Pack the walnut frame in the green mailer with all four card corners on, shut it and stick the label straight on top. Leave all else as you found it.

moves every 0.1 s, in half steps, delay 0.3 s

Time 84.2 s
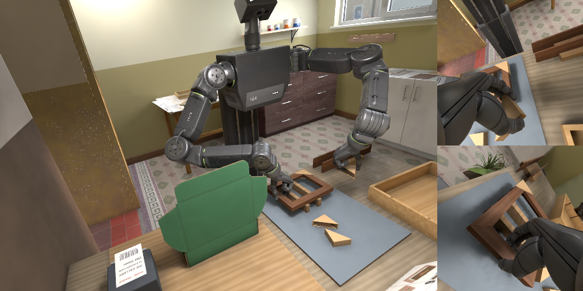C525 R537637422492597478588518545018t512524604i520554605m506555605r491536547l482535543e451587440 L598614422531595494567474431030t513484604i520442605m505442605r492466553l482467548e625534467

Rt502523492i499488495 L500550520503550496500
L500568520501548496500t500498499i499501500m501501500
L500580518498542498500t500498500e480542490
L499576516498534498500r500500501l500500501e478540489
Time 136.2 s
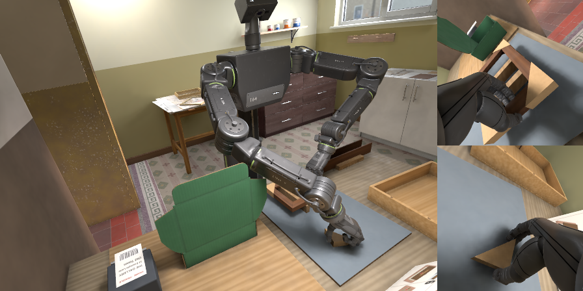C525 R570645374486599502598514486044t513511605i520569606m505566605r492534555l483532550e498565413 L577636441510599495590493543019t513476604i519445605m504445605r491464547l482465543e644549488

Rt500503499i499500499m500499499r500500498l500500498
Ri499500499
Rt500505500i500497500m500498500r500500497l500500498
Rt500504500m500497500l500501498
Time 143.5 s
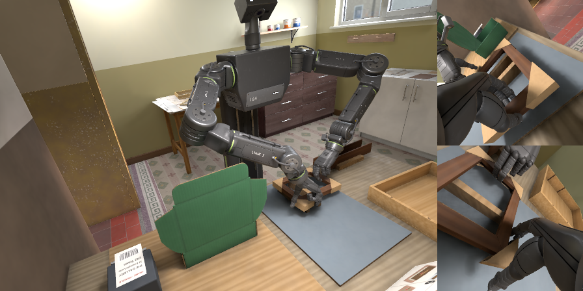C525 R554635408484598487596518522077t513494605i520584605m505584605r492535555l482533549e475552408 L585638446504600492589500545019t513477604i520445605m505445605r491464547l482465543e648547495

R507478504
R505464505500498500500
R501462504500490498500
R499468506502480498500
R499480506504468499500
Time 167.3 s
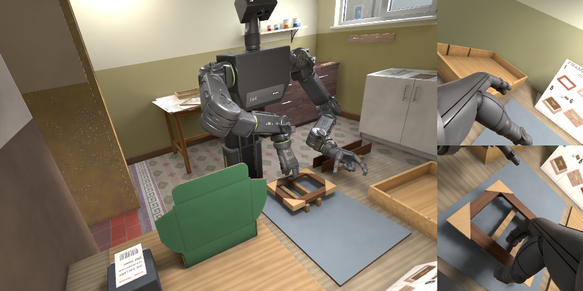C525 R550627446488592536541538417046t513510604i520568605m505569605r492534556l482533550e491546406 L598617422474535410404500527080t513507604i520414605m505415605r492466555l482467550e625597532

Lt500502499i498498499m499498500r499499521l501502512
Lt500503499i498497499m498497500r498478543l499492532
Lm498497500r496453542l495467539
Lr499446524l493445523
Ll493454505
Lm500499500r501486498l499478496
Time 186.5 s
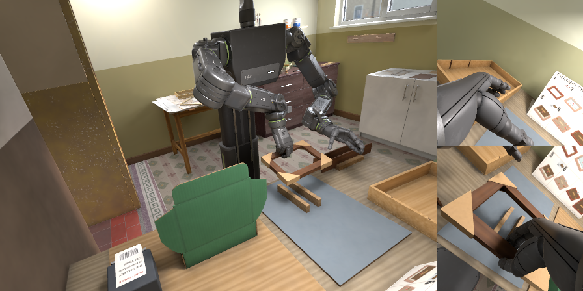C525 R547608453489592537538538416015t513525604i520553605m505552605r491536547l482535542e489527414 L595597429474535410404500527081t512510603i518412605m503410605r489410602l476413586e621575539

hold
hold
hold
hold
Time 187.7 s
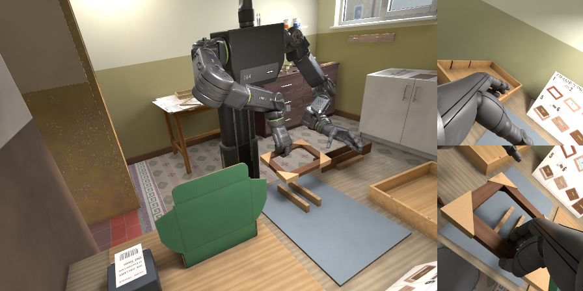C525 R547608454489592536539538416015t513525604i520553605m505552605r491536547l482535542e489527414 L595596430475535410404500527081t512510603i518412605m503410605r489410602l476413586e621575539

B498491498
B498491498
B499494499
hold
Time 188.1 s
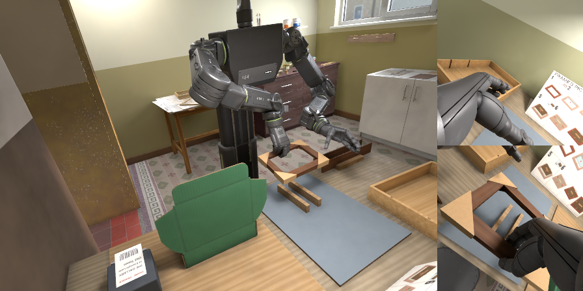C525 R544608454489593536538538416015t513525604i520553605m505552605r491536547l482535542e487527414 L592596429474535410404500527081t512510603i518412605m503410605r489410602l476413586e619575539

B500499500
hold
hold
B500499499
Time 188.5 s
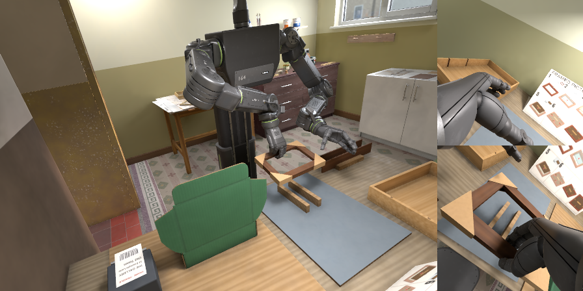C525 R541608453489593536538538416015t513525604i520553605m505552605r491536547l482535542e483527413 L589596428474535410404500528081t512510603i518412605m503410605r489410602l476413586e616575538

hold
B499498499
B499497500
B499497500
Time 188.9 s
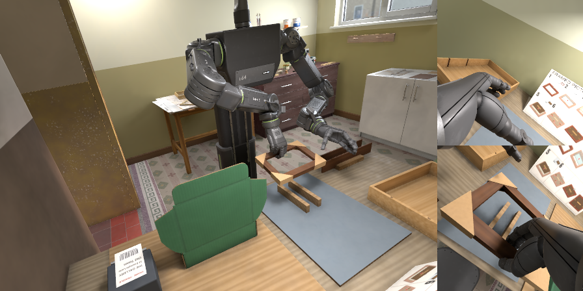C525 R541608453489593536538538415015t513525604i520553605m505552605r491536547l482535542e483527413 L589596428474535410404500528081t512510603i518412605m503410605r489410602l476413586e616575537

B499497499
B499497499
B499496499
B500496499
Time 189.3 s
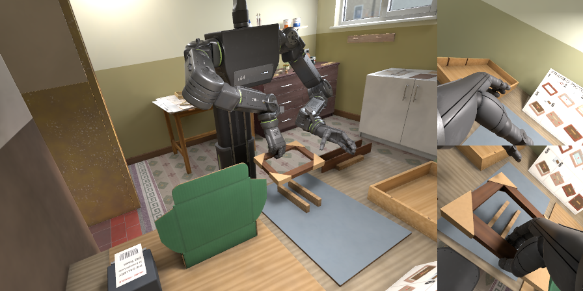C525 R540608453489593536538538415015t513525604i520553605m505552605r491536547l482535542e482527413 L588596428474535410404500528081t512510603i518412605m503410605r489410602l476413586e615575537

Rt502519493i498489496m500491496 B500496499
B499496499
B499495499
Rt502521492i499487496 B499495499
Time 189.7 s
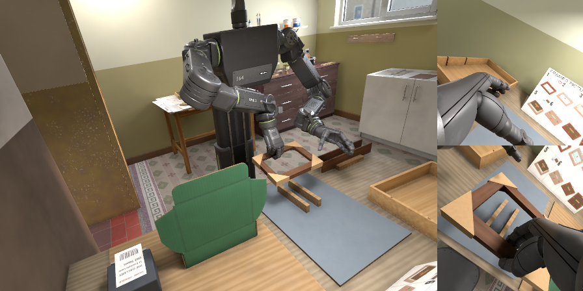C525 R538608452489593536538538415015t513525604i520553605m505552605r491536547l482535542e480527413 L586596427473535410404500528081t512510603i518412605m503410605r489410602l476413586e613575536

B499495499
B499495499
B499494499
Rt502520493i498488495 B499494499
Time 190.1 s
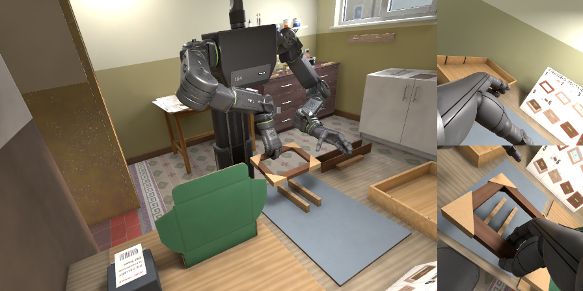C525 R536608451489593536537538415015t513525604i520553605m505552605r491536547l482535542e478527412 L584596426473535410404500528081t512510603i518412605m503410605r489410602l476413586e612575536

B498494499
Rt502518494i498489496m499492497 B499495499
B499495499
Rt502519493i498489496 B499494498
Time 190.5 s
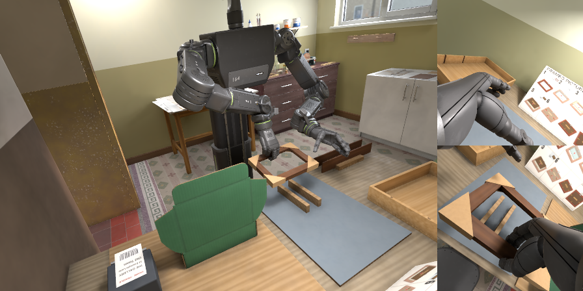C525 R534608451489593536537538415015t512525604i520553605m505552605r491536547l482535542e476527412 L581596425473535410404500529081t512510603i518412605m503410605r489410602l476413586e609575535

Rm500492496 B498494498
Ri498488496m500491496 B499494499
Rt503521492i498487495 B499495499
Rm499490496 B499495499
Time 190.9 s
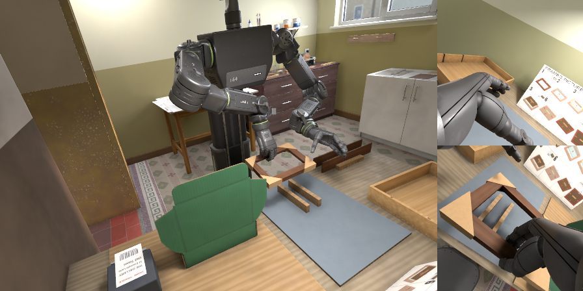C525 R531608450490593536537538415015t512525604i520553605m505552605r491536547l482535542e473527411 L579596425473535410404500529081t512510603i518412605m503410605r489410602l476413586e607575534

B499495499
Rt503522491 B499494499
B499495499
B499495499
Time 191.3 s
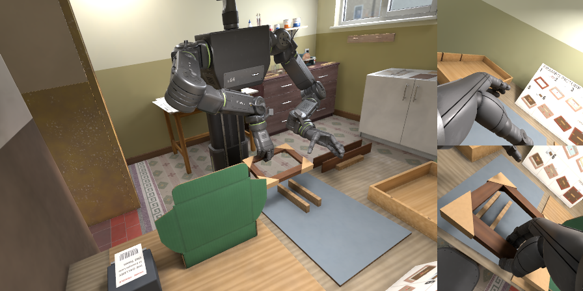C525 R528608449490593537536538415015t513525604i520553605m505552605r491536547l482535542e470527411 L576596424472535410404500529081t512510603i518412605m503410605r489410602l476413586e605575533

B499495499
B499495499
B499496499
B499497499
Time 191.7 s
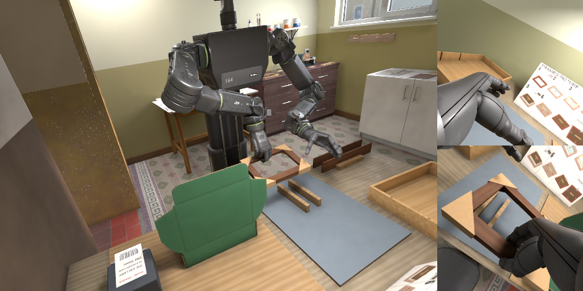C525 R526608449490593537536538415014t513526604i520553605m505552605r491536547l482535542e468527411 L574596423472535410405500530081t512510603i518412605m503410605r489410602l476413586e603575532

B499497499
B499497499
B499497499
B500497499
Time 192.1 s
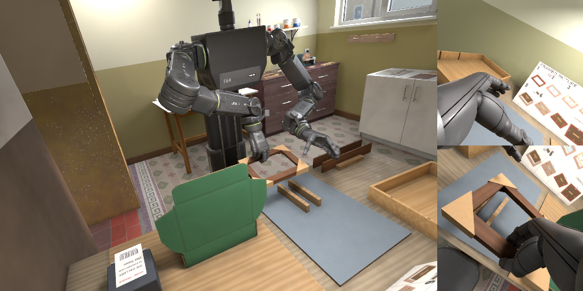C525 R524608448490593537536538415014t513526604i520553605m505552605r491536547l482535542e466527410 L572596423472535411405500530081t512510603i518412605m503410605r489410602l476413586e601575531

B500497500
Rt503521492
B499499500
hold
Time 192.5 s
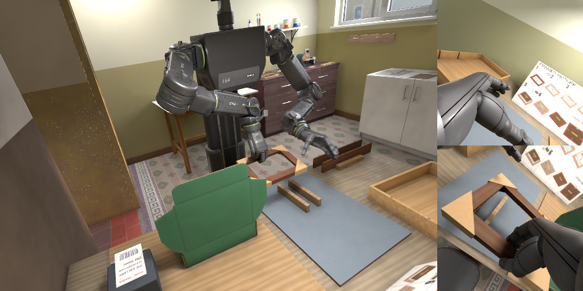C525 R523608448490593537536538415014t513526604i520553605m505552605r491536547l482535542e464527410 L570596422472535411405500530081t512510603i518412605m503410605r489410602l476413586e600575531

B500499499
hold
B499495499
B497485497
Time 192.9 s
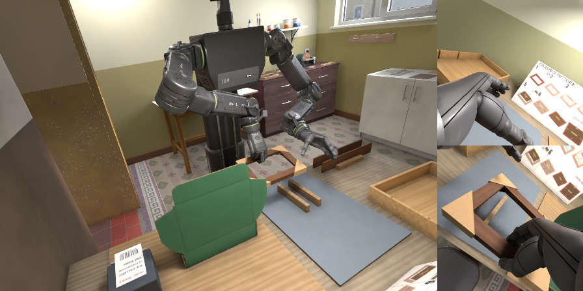C525 R522608448490593537536538415014t513526604i520553605m505552605r491536547l482535542e464527410 L570596422472535411405500530081t512510603i518412605m503410605r489410602l476413586e599575531

B494471494
Rt502520493 B491459491
B488449489
B487442487
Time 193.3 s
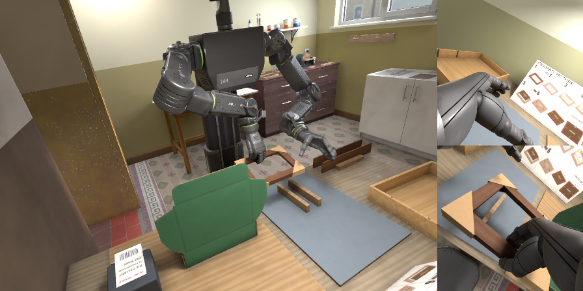C525 R520608447490593537535538414014t513526604i520553605m505552605r491536547l482535542e461527409 L567596421471534411405499531081t512510603i518412605m503410605r489410602l476413586e597575530

B487438486
B487438486
B487442487
B488450489
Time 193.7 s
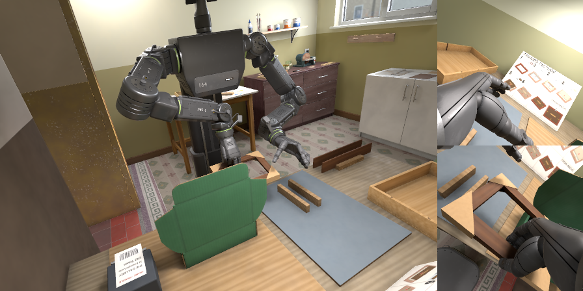C525 R494608442492593537532538413015t513525604i520553605m505552605r491536547l482535542e437527406 L540596414468535412406500534081t512510603i518412605m503410605r489410602l476413586e577575522

B491460491
B494472493
B497485496
hold
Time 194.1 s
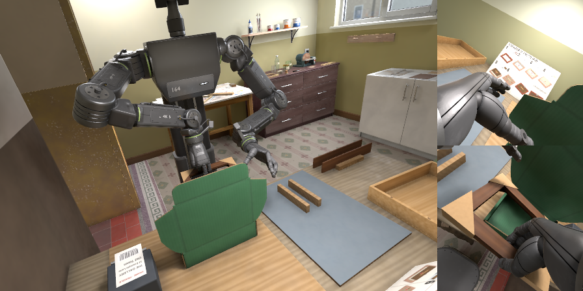C525 R468608437493592537529538412015t513525604i520553605m505552605r491536547l482535542e410527404 L513596407465535413407500537081t512510603i518412605m503410605r489410602l476413586e554575515

hold
hold
hold
hold
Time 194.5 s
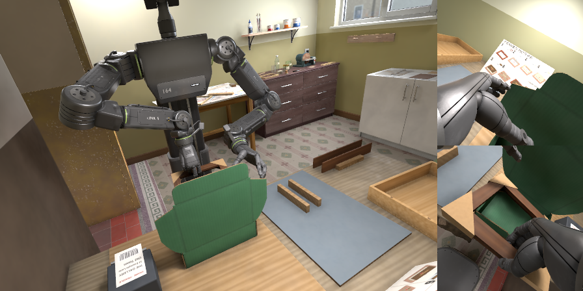C525 R462608436493592537528538412015t513525604i520553605m505552605r491536547l482535542e401527403 L507596406464535413408500538081t512510603i518412605m503410605r489410602l476413586e546575512

hold
hold
hold
hold
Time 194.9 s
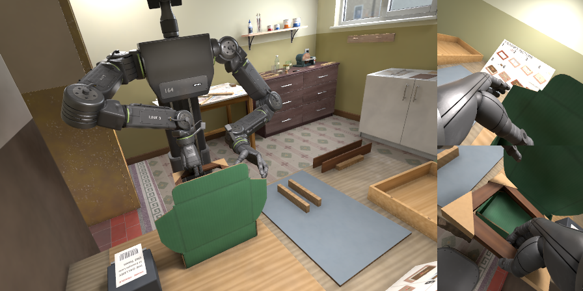C525 R463608436493593537528538412015t513525604i520553605m505552605r491536547l482535542e401527403 L508596406464535413408500538081t512510603i518412605m503410605r489410602l476413586e546575512

hold
hold
hold
hold
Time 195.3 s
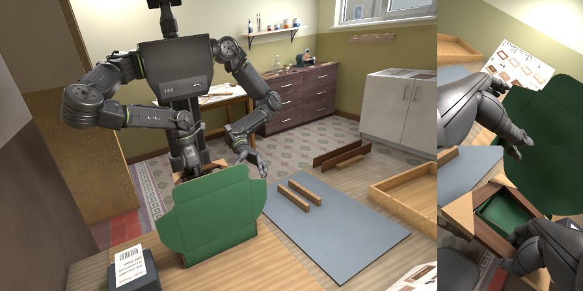C525 R463608436493593537528538412015t513525604i520553605m505552605r491536547l482535542e401527403 L508596406464535413408500538081t512510603i518412605m503410605r489410602l476413586e546575512

hold
hold
hold
hold
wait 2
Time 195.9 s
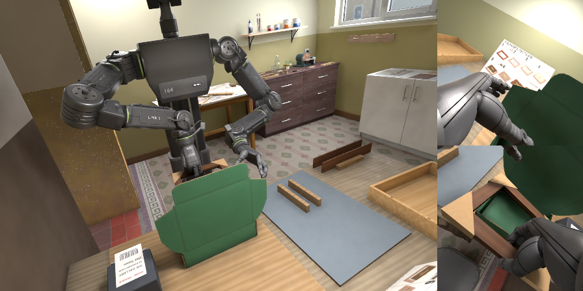C525 R463608436493593537528538412015t513525604i520553605m505552605r491536547l482535542e401527403 L508596406464535413408500538081t512510603i518412605m503410605r489410602l476413586e546575512

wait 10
R501506484498498500500 L503512505
R503518466496496499500t501521492i498488496m500492496 L507526505
R506532438494492501500 L513540509
R508544418494490501500 L515544509
R509550402492488500500e500500500 L514544511
R510554400492488500500t503522492i499486495m500489496e508500500 L512538511
R509558416492490500500t503523491m500489495e514514503 L509526508
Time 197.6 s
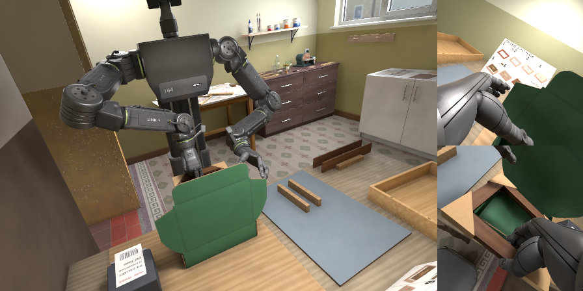C525 R463610432492593536530537412015t512525604i519553605m505552605r491536547l482535542e400527403 L509599407464535413408500538081t512510603i518412605m503410605r489410602l476413586e546575513

R506562438e515524505
R503564464496496499500t503522491
R501566484t503521492m499490496
R501564494
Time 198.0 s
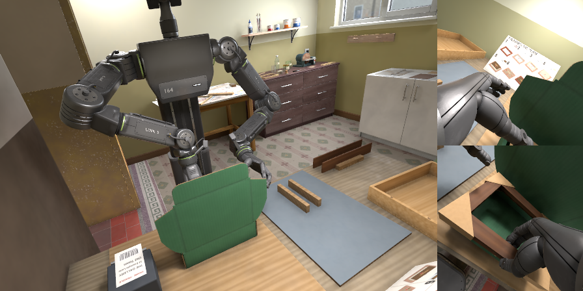C525 R465619416489594533536534413014t512526604i520553605m506552605r491536547l482535542e401528403 L511606408464534413408500538081t512510603i518412605m503410605r489410602l476413586e546576515

R500564500
R500556500t503520493i498488496
R500550502m499491496e500548518
R500540502496500499500t503519493e498544518
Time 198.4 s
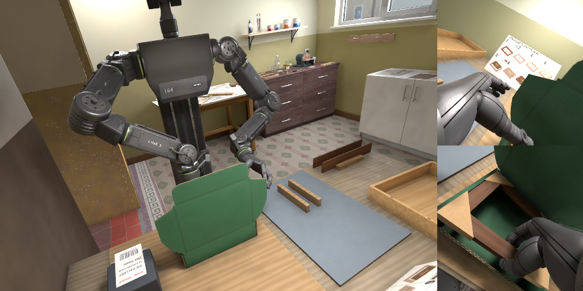C525 R465630411488594531537533413014t512526604i520553605m506552605r491536547l482535542e403534405 L511606408464535413408500538081t512510603i518412605m503410605r489410602l476413586e546575515

R498534502
R498528502
R498524502
R500518502
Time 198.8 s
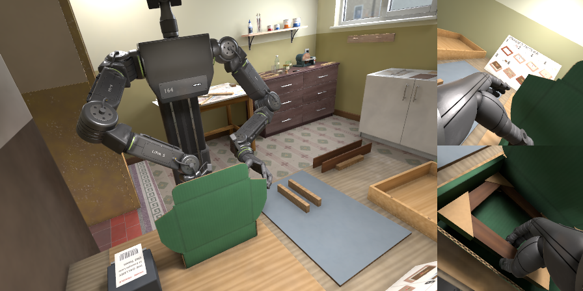C525 R466639411488594531537533413015t512526604i520553605m505552605r491536547l482535542e404541407 L511606408464535413408500538081t512510603i518412605m503410605r489410602l476413586e545575515

hold
Rt504521492
hold
hold
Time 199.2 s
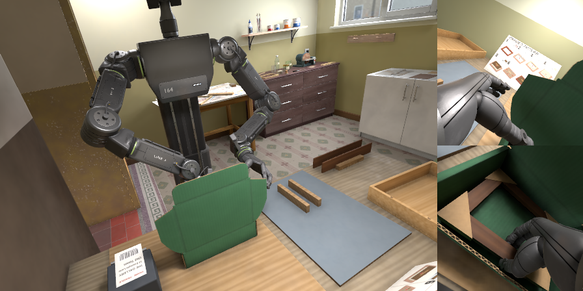C525 R465643411488595530537532413015t512525604i520552605m505552605r491536547l482535542e405545409 L511606408464535413408500538081t512510603i518412605m503410605r489410602l476413586e545575515

hold
hold
hold
L498498500
hold
Ri498490496m500493497
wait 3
Rt504522491
hold
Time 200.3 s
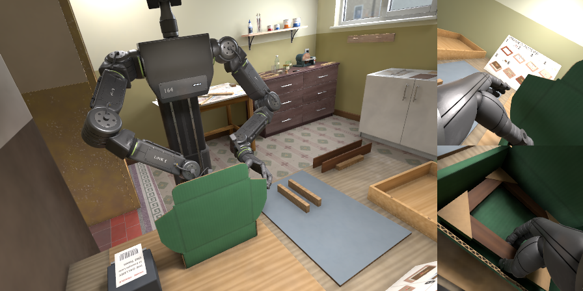C525 R466644411489595530537532413014t513525604i520552604m506552604r491536547l482535542e405546409 L511606408464535413408500538081t512510603i518412605m503410605r489410602l476413586e545575515

Rt505523491i498489496m499492497
hold
Rt504524490i498488495m499491497
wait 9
R496498501500504500500t505523491i499489496
R494498499500508500500
R492498498500510500500
R492498500500510500500
hold
hold
hold
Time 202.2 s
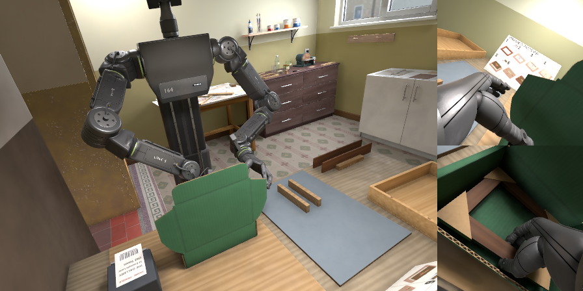C525 R465644411489595530535532412014t513525604i520551604m506552604r491536547l482535542e404546409 L511606408464535413408500538081t512510603i518412605m503410605r489410602l476413586e545575515

hold
Rt505522491i498490496m499492497
hold
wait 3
Rt505523491i498489496m500491497
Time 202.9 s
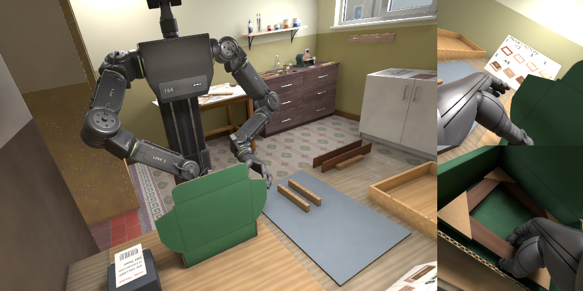C525 R465644411490595530532532411014t513525604i520552604m505552604r491536547l482535542e404546410 L511606408464535413408500538081t512510603i518412605m503410605r489410602l476413586e545575515

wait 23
R498500500t505521492i499491497m499492497
Rt502510497i499496499m499497499
Rt500499500i499500500m501500500
Ri500501500m500501500
Rt500499500i500502500m500502500
Rt500499500i500502500m500502500
Rt500497500i500504500m500504500
Rt500493500i500510500m500508500r500499503l500499503
Ri500512500
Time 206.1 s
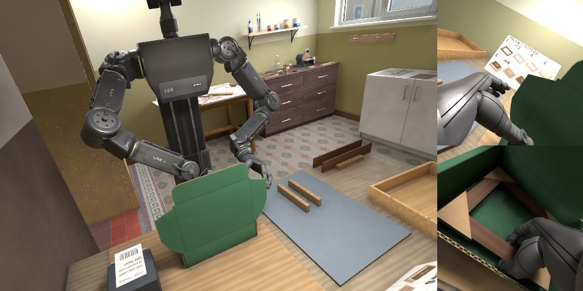C525 R464644410490595530532532411019t512522604i520554605m506554605r491536547l482535542e404546410 L511606408464535413408500538081t512510603i518412605m503410605r489410602l476413586e545575515

Rt500493501i501513501m499507501r500498506l501498505
Ri501511501m499506501r500499503l500499502
Rt501494500i501511501
Rt501494500m500505501r500500502l500500501
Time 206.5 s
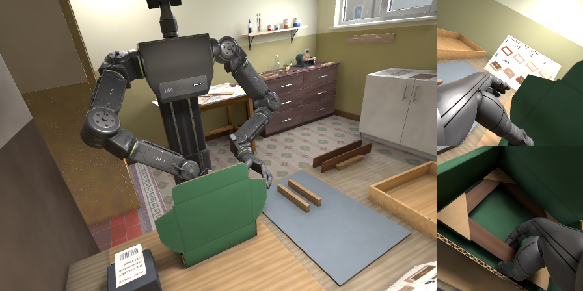C525 R465644410490595530532532411029t512519604i519560604m506560604r491535549l481534545e403546410 L511606408464535413408500538081t512510603i518412605m503410605r489410602l476413586e545575515

Ri501510501
R500502500i501510501
R500504498t500494500r500500502l501500501
R501504496t500494500i501510501l501500501
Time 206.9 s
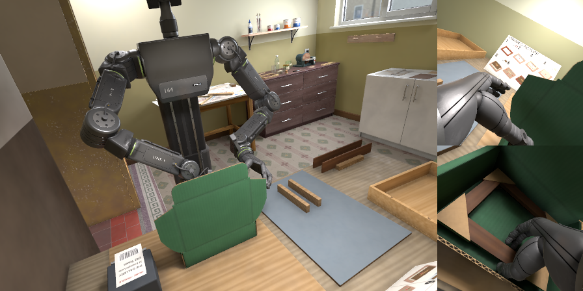C525 R465643410490595530532532411033t513517604i519563604m505563605r491534553l481533547e403546409 L511606408464535413408500538081t512510603i518412605m503410605r489410602l476413586e545575515

R501498496i502510501l501500501
R501488494l500500502
R501474494t500503500i500502501m501500500l500500501
R503460495t500511499i499494500m500494499r500500499e495472487
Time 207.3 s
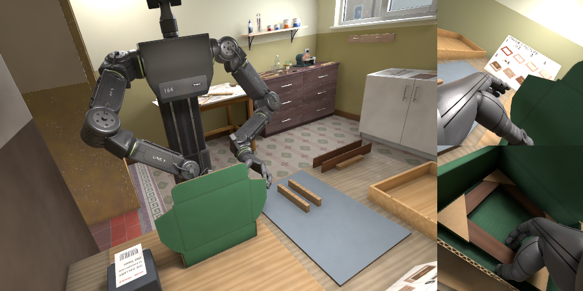C525 R465643410490595530532532411037t513514604i519563605m505564605r491534555l482533549e404546409 L511606408464535413408500538081t512510603i518412605m503410605r489410602l476413586e545575514

R503438495t501521496i498486498m500489497r500500497l501500498e491458482
R503418495t499499500i500499499m500499500r500500499l501500500e488442477
R500404488504496499500t499494501i501500500m500502501r500500501l500500501
R499400484509490496500t499489502i501504501m500505502
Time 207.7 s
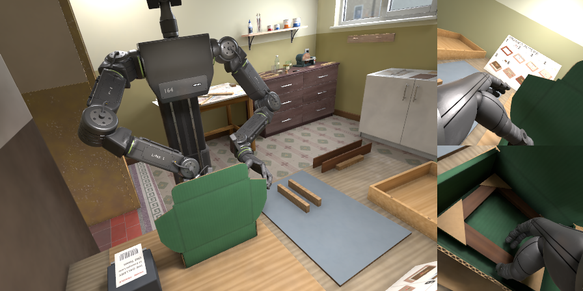C525 R465639408490595530532532411031t513519604i520564606m505562605r491534555l482533550e403544408 L511606408464535413408500538081t512510603i518412605m503410605r489410602l476413586e545576515

R492414478516480491500
R486432477521470486500m500501500
R482452476520464480500
R480462478519464475500
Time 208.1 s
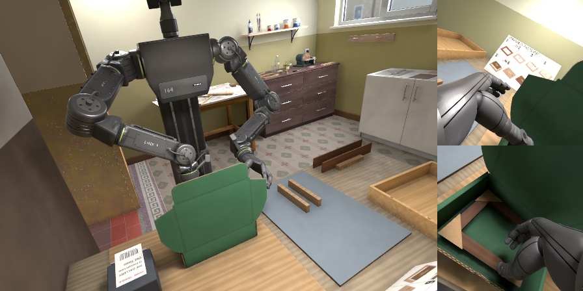C525 R466625406491594532535533412033t512517604i520563605m505562605r491534555l482533550e400534405 L511606408464535413408500538081t512510603i518412605m503410605r489410602l476413586e545575515

R479470482516466469500
R479472484513468464500e445476507
R478478487508470461500
R480482490502474458500
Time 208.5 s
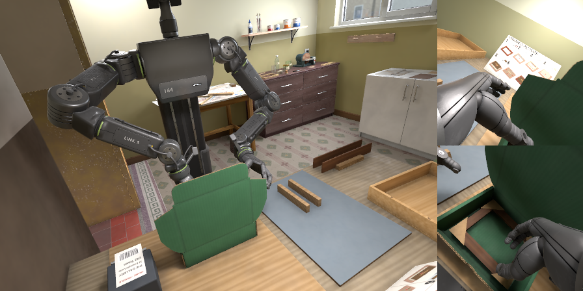C525 R463616403494591541554538425035t512516604i520563605m505563605r491534555l482533550e391526404 L511606408464535413408500538081t512510603i518412605m503410605r489410602l476413586e545575515

R481488494499480455500
R482490498495484452500
R484490499491490451500
R484492501489494451500
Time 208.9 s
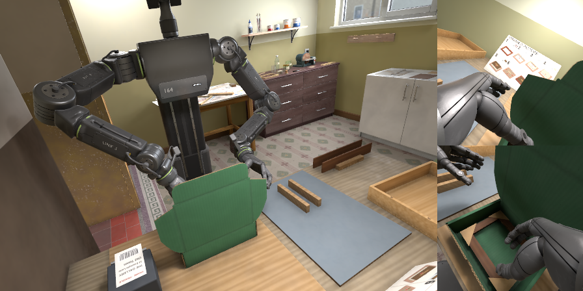C525 R460613401506589545573527437035t512516604i520563605m505563605r491534555l482533550e382523405 L511606408464535413408500538081t512510603i518412605m503410605r489410602l476413586e545575515

R487492504485500452500
R489492504483504454500
R493490505478510455500
R497488505476514458500
